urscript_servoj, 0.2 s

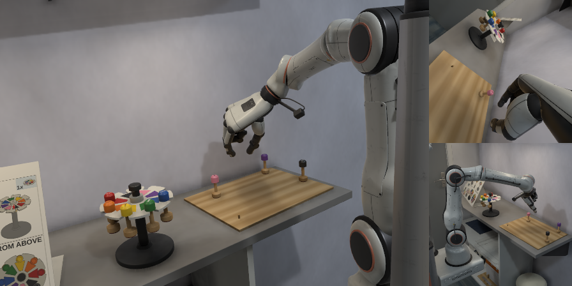R joints 23 -2 107 29 67 -140, 610 -85 152, 46 -18 -87, 37 93 0, 19, tips 21 38 177, 22 94 178, 9 61 105, -14 57 94, -30 55 85. Torso joints 375. Base. Camera -257 548 469, 82 -51 -26, -55 -83 -10
servoj([0.4025, -0.0316, 1.8679, 0.5067, 1.1629, -2.4481])
rq_move(220)
set_thumb([0.021, 0.038, 0.177])
set_index([0.022, 0.094, 0.178])
set_middle([0.009, 0.061, 0.105])
set_ring([-0.014, 0.057, 0.094])
set_little([-0.030, 0.055, 0.085])
set_torso([0.375])
set_base([0.000, 0.000, 0.0000])

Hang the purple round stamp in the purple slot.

servoj([0.4745, 0.0752, 1.7618, 0.4929, 1.2117, -2.5286])
set_index([0.022, 0.093, 0.178])
set_middle([0.009, 0.062, 0.106])
set_ring([-0.014, 0.058, 0.093])
set_little([-0.030, 0.056, 0.084])
set_base([0.000, 0.000, 0.0003])
